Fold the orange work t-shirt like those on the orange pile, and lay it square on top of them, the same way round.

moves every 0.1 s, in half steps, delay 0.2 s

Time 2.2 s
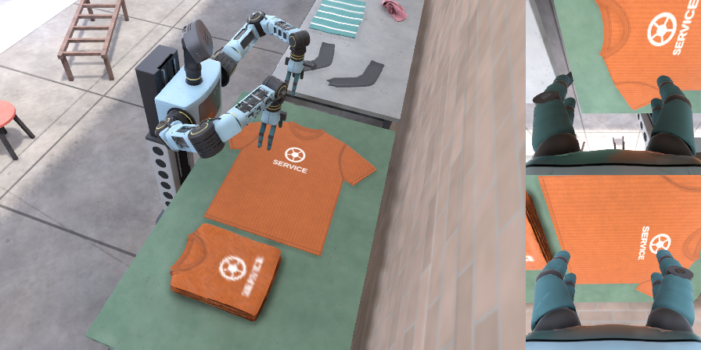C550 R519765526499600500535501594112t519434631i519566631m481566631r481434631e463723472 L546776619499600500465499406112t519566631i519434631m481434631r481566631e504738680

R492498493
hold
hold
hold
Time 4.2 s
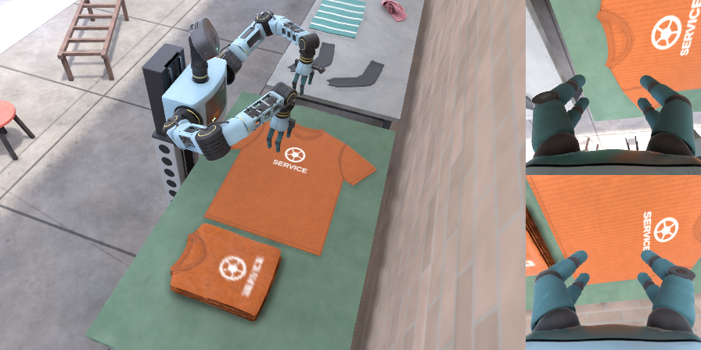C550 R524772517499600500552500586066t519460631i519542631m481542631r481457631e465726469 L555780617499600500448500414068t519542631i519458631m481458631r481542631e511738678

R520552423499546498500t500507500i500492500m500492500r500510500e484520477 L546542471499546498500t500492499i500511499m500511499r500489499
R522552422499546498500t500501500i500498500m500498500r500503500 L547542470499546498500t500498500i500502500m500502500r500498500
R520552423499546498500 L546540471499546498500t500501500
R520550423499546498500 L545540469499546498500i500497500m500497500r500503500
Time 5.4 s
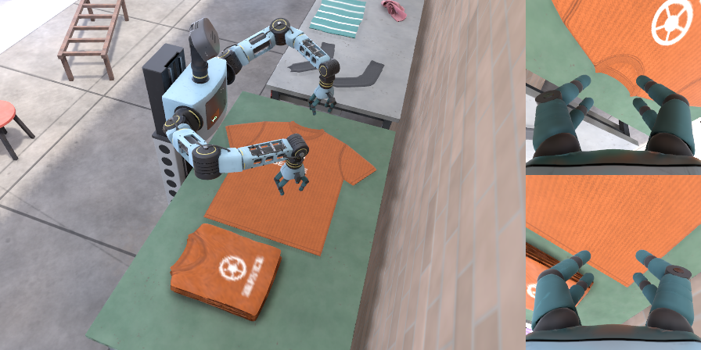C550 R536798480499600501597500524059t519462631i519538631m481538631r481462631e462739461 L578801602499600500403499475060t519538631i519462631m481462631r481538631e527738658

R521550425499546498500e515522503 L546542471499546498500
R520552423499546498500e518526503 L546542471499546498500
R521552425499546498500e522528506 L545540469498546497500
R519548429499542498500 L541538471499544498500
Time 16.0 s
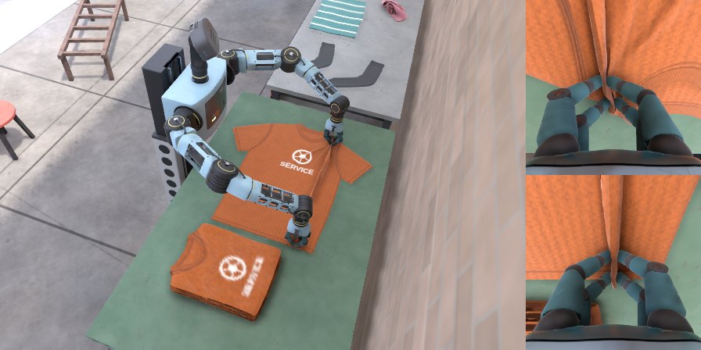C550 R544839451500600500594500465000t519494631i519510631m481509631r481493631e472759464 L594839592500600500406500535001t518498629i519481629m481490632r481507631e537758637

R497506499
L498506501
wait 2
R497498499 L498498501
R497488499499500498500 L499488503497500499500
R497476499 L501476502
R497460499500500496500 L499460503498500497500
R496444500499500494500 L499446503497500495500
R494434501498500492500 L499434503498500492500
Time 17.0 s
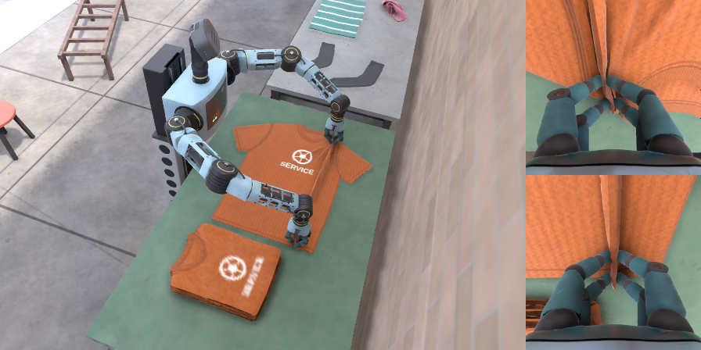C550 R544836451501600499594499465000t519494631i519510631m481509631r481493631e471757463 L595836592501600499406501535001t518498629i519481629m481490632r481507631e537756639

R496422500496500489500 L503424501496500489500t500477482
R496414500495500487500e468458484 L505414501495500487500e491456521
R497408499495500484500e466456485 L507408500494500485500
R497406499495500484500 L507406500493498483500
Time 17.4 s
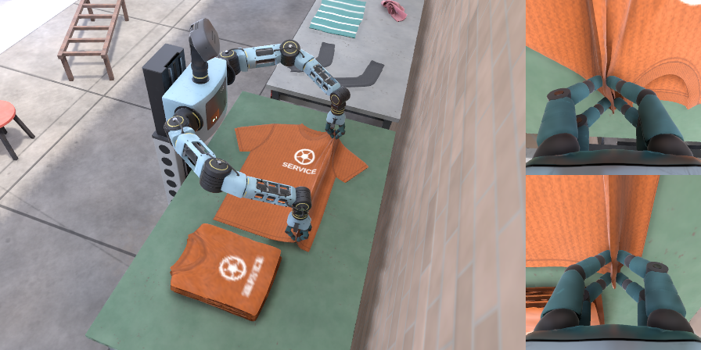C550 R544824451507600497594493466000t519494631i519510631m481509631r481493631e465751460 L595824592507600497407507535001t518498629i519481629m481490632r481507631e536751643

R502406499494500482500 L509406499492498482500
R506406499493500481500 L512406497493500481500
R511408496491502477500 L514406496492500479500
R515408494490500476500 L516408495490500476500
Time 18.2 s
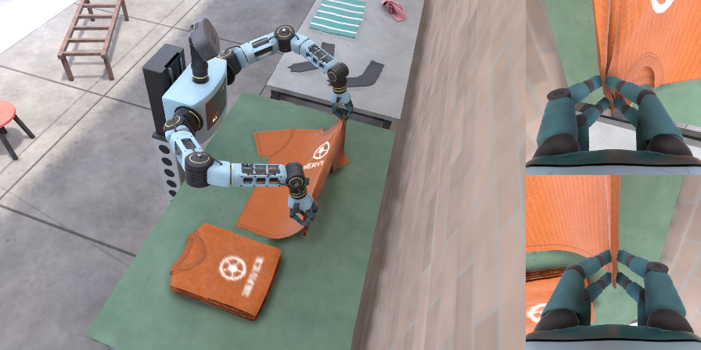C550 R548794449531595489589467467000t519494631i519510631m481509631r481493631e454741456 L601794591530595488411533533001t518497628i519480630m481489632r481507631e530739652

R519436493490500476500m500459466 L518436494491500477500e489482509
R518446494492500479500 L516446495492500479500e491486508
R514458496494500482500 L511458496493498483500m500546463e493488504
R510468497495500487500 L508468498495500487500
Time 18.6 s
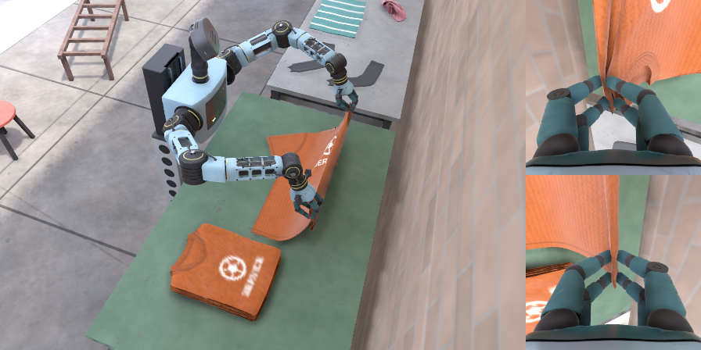C550 R552782447543589484583454469000t519494631i519510631m481509631r481493631e451738456 L605783589543589484417546531001t518497628i519480630m481489632r481507631e528736654

hold
hold
L498496501
hold
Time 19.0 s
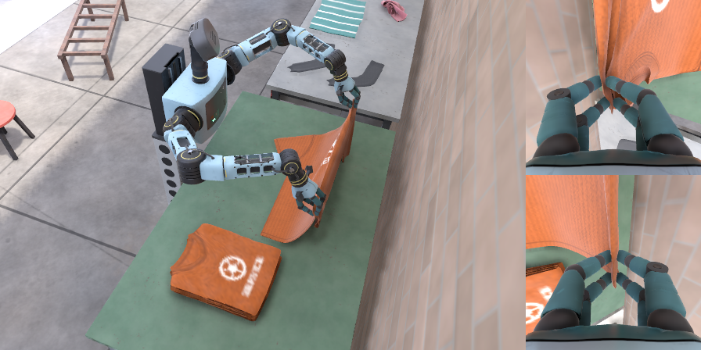C550 R553779447548586482581449470000t519494631i519510631m481509631r481493631e450738456 L606779589548586482419551530001t518497628i519480630m481489632r481507631e527735655

hold
hold
hold
hold
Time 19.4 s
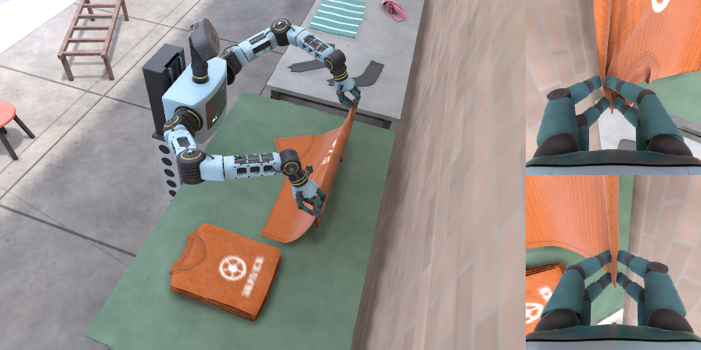C550 R553779447548586482581449470000t519494631i519510631m481509631r481493631e450738456 L606779589548586482419551530001t518497628i519480630m481489632r481507631e527735655

hold
hold
hold
hold
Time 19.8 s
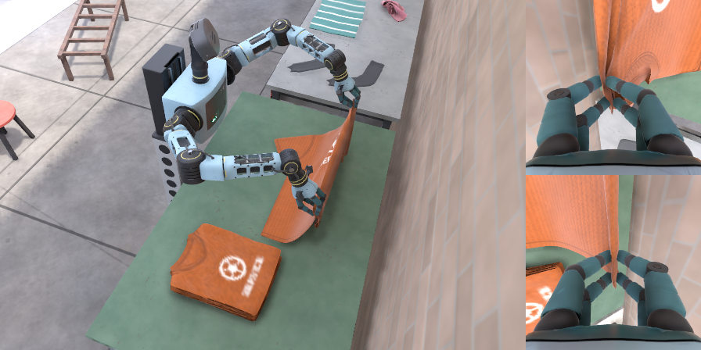C550 R553779447548586482581449470000t519494631i519510631m481509631r481493631e450738456 L606779589548586482419551530001t518497628i519480630m481489632r481507631e527735655

hold
hold
hold
hold
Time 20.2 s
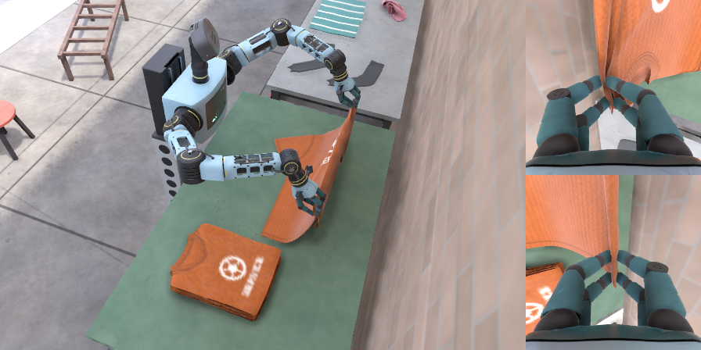C550 R553779447548586482581449470000t519494631i519510631m481509631r481493631e450738456 L606779589548586482419551530001t518497628i519480630m481489632r481507631e527735655

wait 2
R500490500501500497500 L500490500498498497500
R503480498499500494500 L504480500497498495500
R508468498497500490500 L508468498497500490500
R511458496495500487500 L511458496496500489500
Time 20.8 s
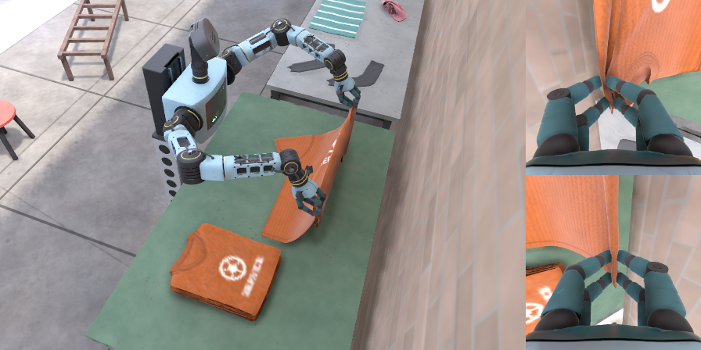C550 R554778447548586482580448470000t519494631i519510631m481509631r481493631e450738456 L606778589548586482420552530001t518497628i519480630m481489632r481507631e527735655

R516444495495500484500 L515446494495500484500
R519434493493500481500e502482508 L519434493493498481500
R523420491491502477500 L523420491490498476500
R526410489489502474500 L527410491491498473500e493478492
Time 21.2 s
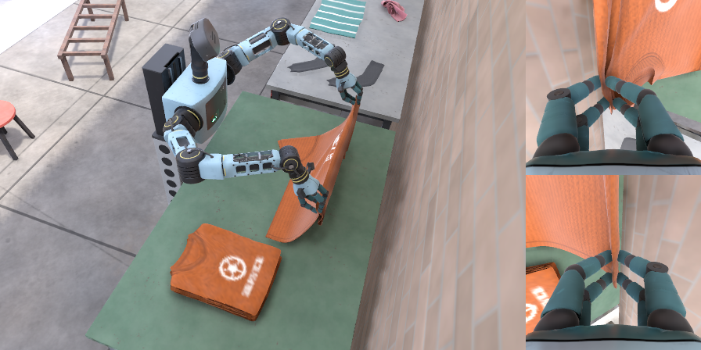C550 R556771446554582480577442472000t519494631i519510631m481509631r481493631e450736456 L609771588554582480423557528001t518497628i519480630m481489633r481506631e527733655

R529404490490500471500 L529404490490500471500m500546462e494476490
R531402489490500471500 L528400488490500471500e494474485
R530402487490500471500 L528400488490500471500
R530400487490500471500 L531400489490500471500i500540475
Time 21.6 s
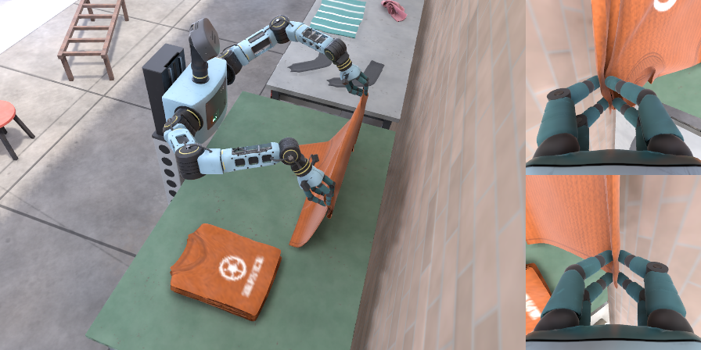C550 R561757444565572476568431475000t519494631i519510631m481509631r481494631e450733458 L614757586565572476432569525001t518497628i519480630m481489633r481506631e526730654

R531400489490500471500 L531400489490500471500
R529400490488500472500 L531400489490500471500
R531400489488500472500 L529400490488500472500r500460466
R529400490488500472500e522478522 L529400490488500472500
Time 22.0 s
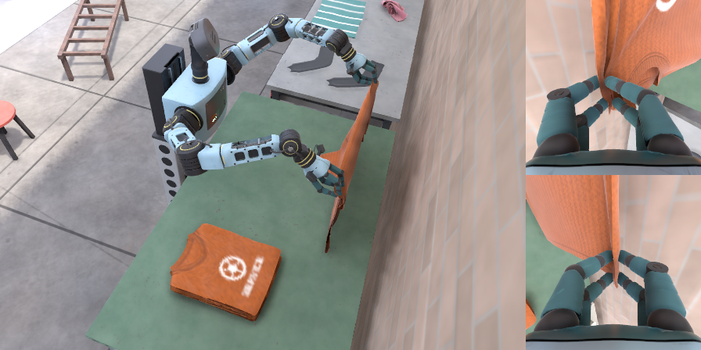C550 R567740442575560473556420479000t518494631i519510631m481509631r481494631e452730460 L619740583575560473444580521001t518496628i519479630m481488633r481506631e525727651

R529400490490502471500 L529402490490498471500
R529402490490502471500 L529402490490498471500e500482465
R526408489491500473500 L527408491491500473500t500479484e500482465
R524418490491500477500 L524416493490500476500
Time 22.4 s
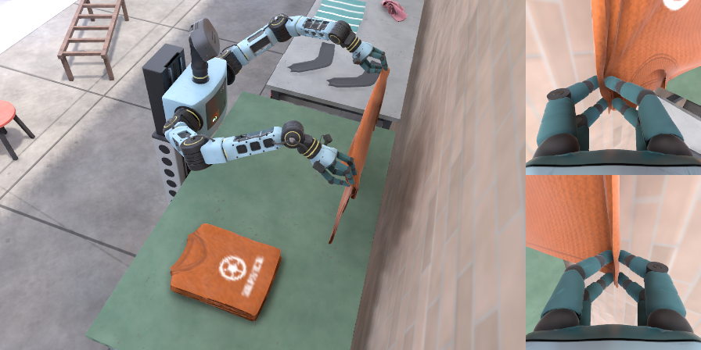C550 R573724440583547469544412483000t518494631i519510631m481509631r481494631e456727464 L625724581583547470456588516001t518496627i519479630m481488633r481506631e525725646

R520430491492500482500 L520430495492500479500
R517440493493502483500 L517442497493500483500
R511454496495502487500 L512454497495500487500
R508464498496500489500 L508464498496500489500
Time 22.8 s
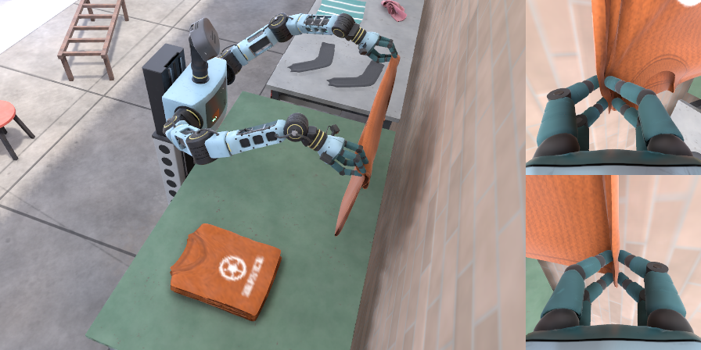C550 R577711438588535468533406488000t518494631i519510631m481509632r481494631e461725467 L629711580588534468468594512001t519496627i519479630m481488633r481505630e525722641

R502478499
L500488500
hold
hold
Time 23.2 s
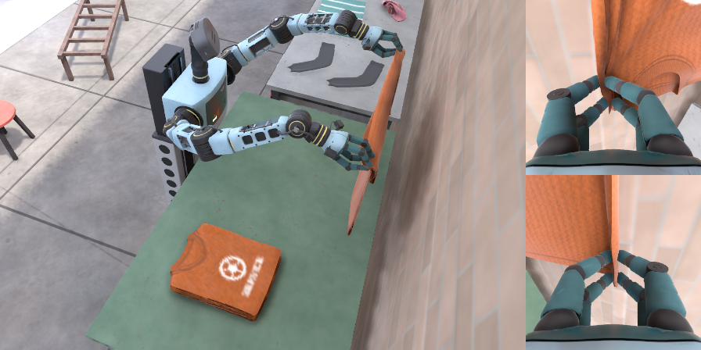C550 R579705437590530467528405489000t518494631i519510631m481509632r481494631e462724469 L631705579590529467473596510001t519496627i519479630m481488633r481505630e526722639

hold
hold
hold
hold
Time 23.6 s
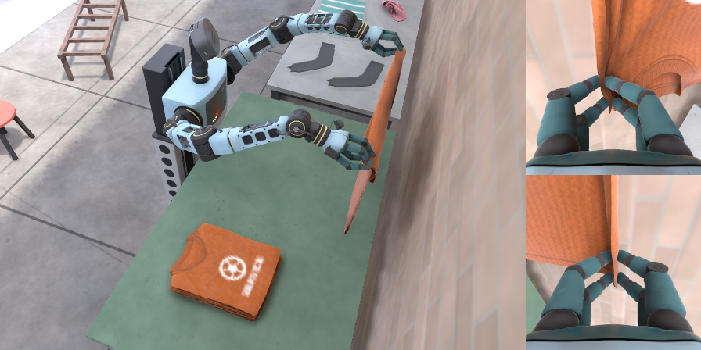C550 R579705437590529467528404490000t518494631i519510631m481509632r481494631e462724469 L631705579590529467473596510001t519496627i519479630m481488633r481505630e526722639

hold
hold
hold
hold
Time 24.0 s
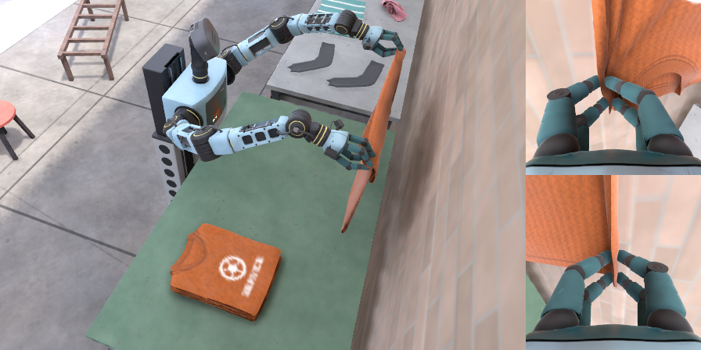C550 R579705437590529467527404490000t518494631i519510631m481509632r481494631e462724469 L631705579590529467473596510001t519496627i519479630m481488633r481505630e526722639

hold
hold
hold
hold
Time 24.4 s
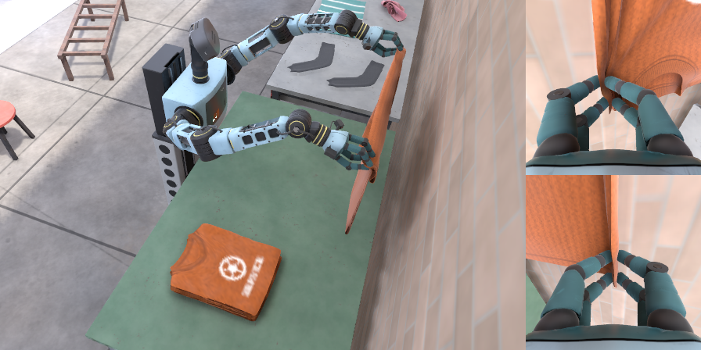C550 R579705437590529467527404490000t518494631i519510631m481509632r481494631e462724469 L631705579590529467473596510001t519496627i519479630m481488633r481505630e526722639

hold
hold
hold
hold
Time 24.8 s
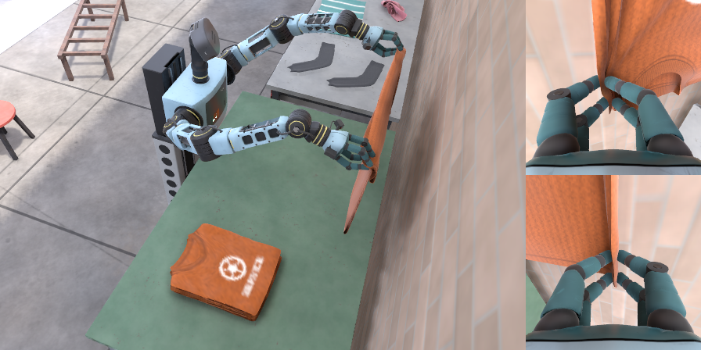C550 R579705437590529467527404490000t518494631i519510631m481509632r481494631e462724469 L631705579590529467473596510001t519496627i519479630m481488633r481505630e526722639

hold
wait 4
R495506503501500502500 L493504504501498502500
R491514505 L489514504500498504500
R485526506503500505500 L485526506502500508500
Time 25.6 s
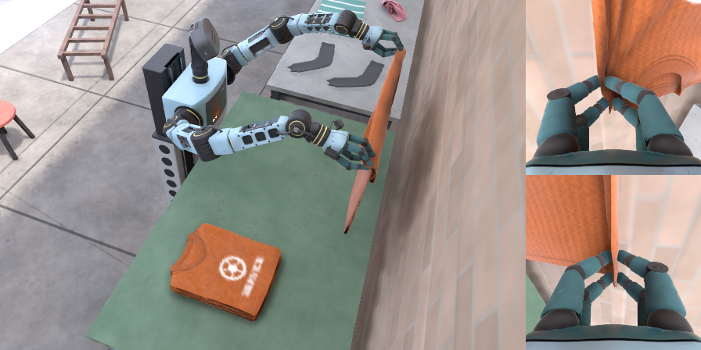C550 R579705437590529467528404490000t518494631i519510631m481509632r481494631e462724469 L631705579590529467473596510001t519496627i519479630m481488633r481505630e526722639

R480534509502500508500 L479536508503500510500
R472546512504500511500 L473546509504500511500
R467556515504500514500 L468556512505500513500
R459564517506500518500e463508475 L460566514506500518500e492508537
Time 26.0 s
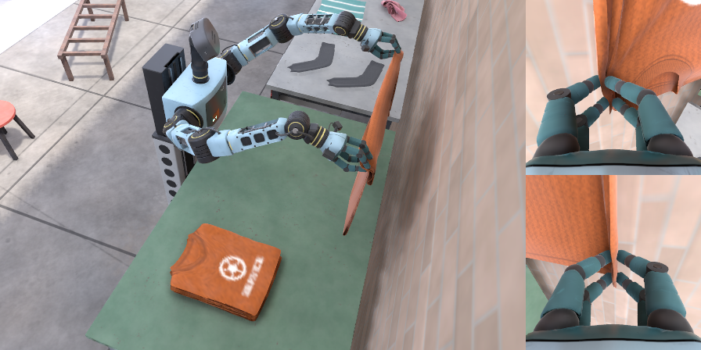C550 R577710438589533467531405488000t518494631i519510631m481509632r481494631e459725466 L629710580589533468469594511001t519496627i519479630m481488633r481505630e525723643

R454572520508500518500e458510476 L454572517507500519500e488508544
R448576521508500518500 L447576519507500519500e488510546
R443578521508500518500 L442576520507500519500e486512547
R440576523507500519500 L440578521507500519500
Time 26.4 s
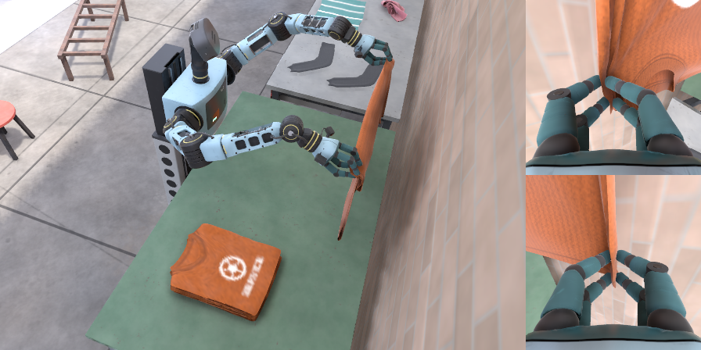C550 R571721441585541468539409485000t518494631i519510631m481509632r481494631e451727461 L623721582586541469461591514001t519496627i519479630m481488633r481505630e523724651

R438576525507500519500 L439576522507500519500
R436574526506498518500 L437574523506500518500
R436572526507498517500 L433574525506500518500
R432570526507500517500 L432572526506500518500
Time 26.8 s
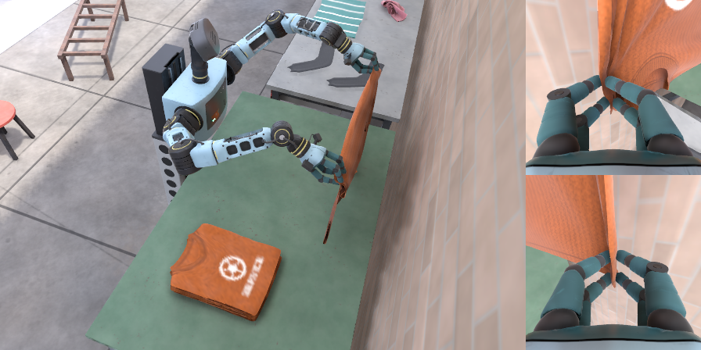C550 R562734444581550470547414482000t518494631i519510631m481509632r481494631e443731457 L614733585581551471453586518001t519496627i519479630m481488633r481506630e521727659

R429568525507500517500 L430568527506500518500
R432562523506500515500 L432562526505500516500e479518540
R437554523505500513500e458522487 L437554523503500512500
R445546520503500510500 L445544520502500511500
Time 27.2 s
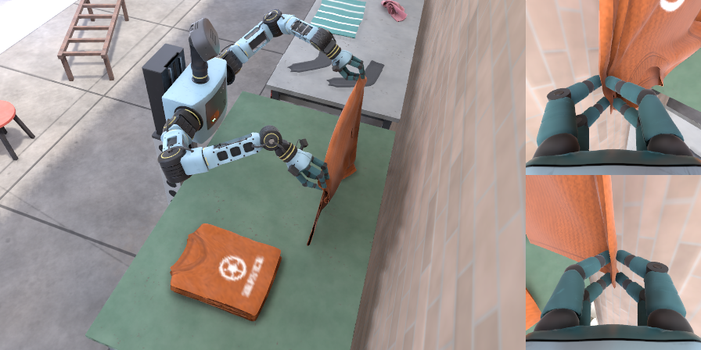C550 R551745448576558472554419480000t518494631i519510631m481509631r481494631e435736453 L603745589577558473445581520001t519496627i519479630m481488633r481506631e518731667

R453536518502500508500 L452536516502500508500
R461528513502500508500 L462528515502500508500
R471520510 L472520512
R482512506 L482512508
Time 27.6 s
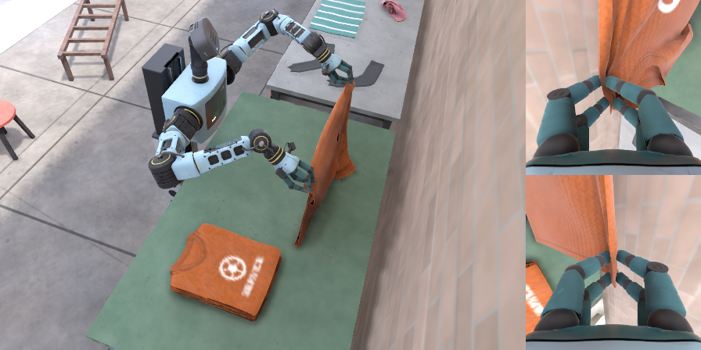C550 R542753452573562473558422478000t518494631i519510631m481509631r481494631e429740451 L594753593574562474441578521001t519496627i519479630m481488633r481506631e515734672

hold
hold
hold
hold
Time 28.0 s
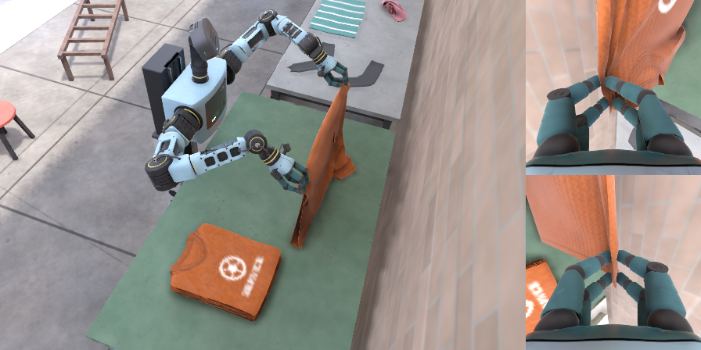C550 R540755452572564473560423478000t518494631i519510631m481509631r481494631e428741451 L591755594572564474440577521001t519496627i519479630m481488633r481506631e514735674

B496500500
B484500500
L494496501500500500500 B469500500
B456500500
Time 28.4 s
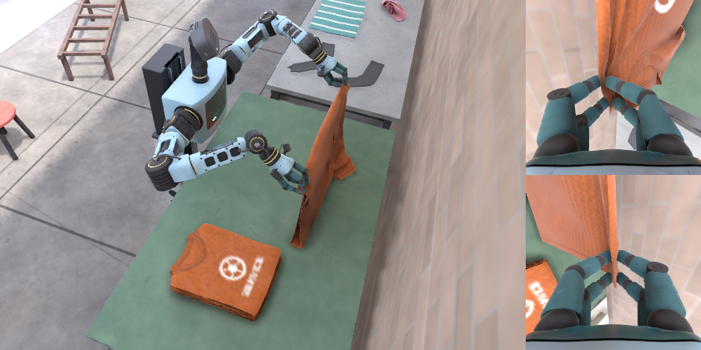C550 R539756453572564473560423478000t518494631i519510631m481509631r481494631e425741452 L591756594572564474440577522000t519496627i519480630m481488633r481506631e512735675

B449500500
B448500500
B455500500
B467500500
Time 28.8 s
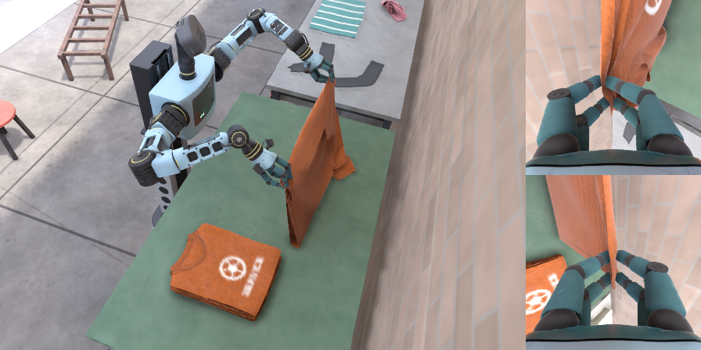C550 R519755460572564473560423478000t518494631i519510631m481509631r481494631e405741459 L571754601572564474440577522000t519496627i519480630m481488633r481506631e492735682

B483500500
hold
hold
hold
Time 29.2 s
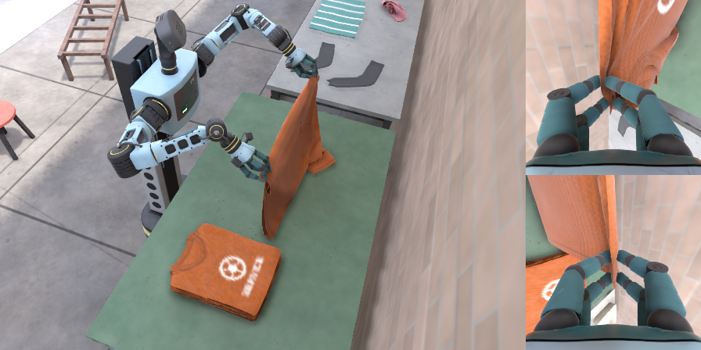C550 R508755464572564473560423478000t518494631i519510631m481509631r481494631e398741462 L560755605572564474440577522000t519496627i519480630m481488633r481506631e484734684

hold
hold
hold
R500500500 L500500500
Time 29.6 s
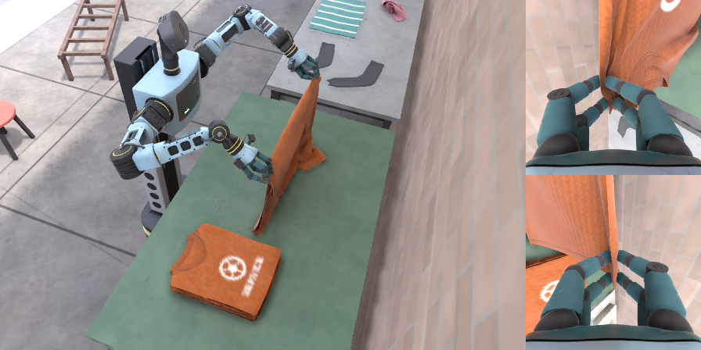C550 R510755463572564473560423478000t518494631i519510631m481509631r481494631e397741462 L561755604572564474440577522000t519496627i519480630m481488633r481506631e484735685

hold
hold
R497498502
hold
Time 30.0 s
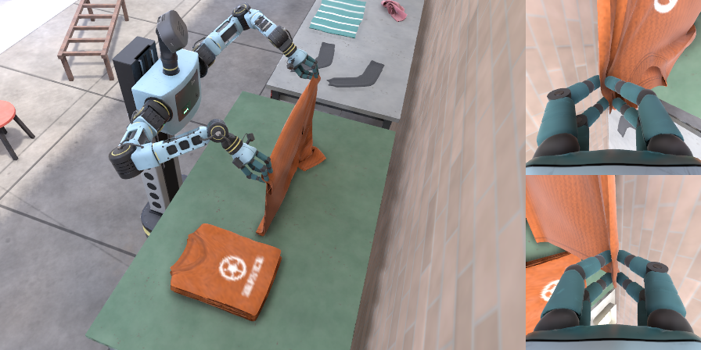C550 R510756463572564473560423478000t518494631i519510631m481509631r481494631e398741462 L561755604572564474440577522000t519496627i519480630m481488633r481506631e484734684

hold
hold
hold
hold
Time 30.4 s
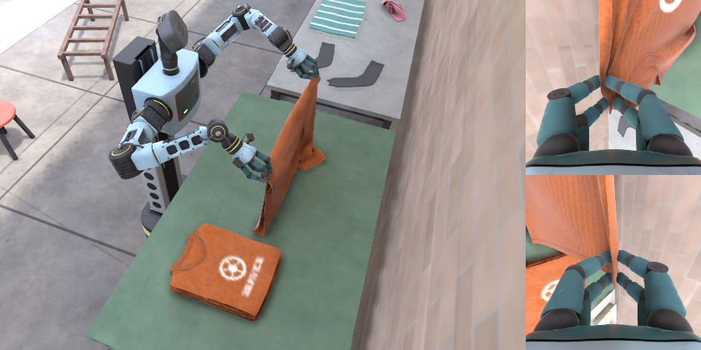C550 R509755463572564473560423478000t518494631i519510631m481509631r481494631e398741462 L561755604572564474440577522000t519496627i519480630m481488633r481506631e484734684

hold
hold
hold
hold
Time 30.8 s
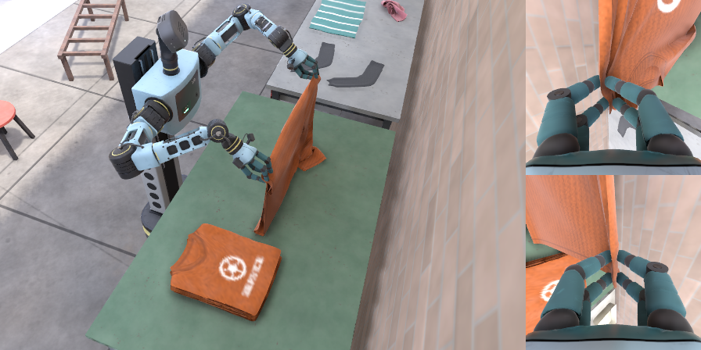C550 R509755463572564473560423478000t518494631i519510631m481509631r481494631e398741462 L561755604572564474440577522000t519496627i519480630m481488633r481506631e484734684

hold
hold
hold
hold
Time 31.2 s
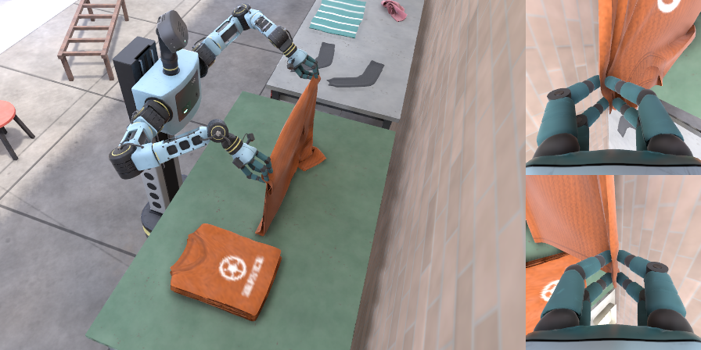C550 R509755463572564473560423478000t518494631i519510631m481509631r481494631e398741462 L561755604572564474440577522000t519496627i519480630m481488633r481506631e484734684

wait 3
R492508502 L493508504
R487520505501500502500 L487520505501500502500
R479538508502500503500 L479538508502500503500
R473550509503500505500 L472552512501500506500
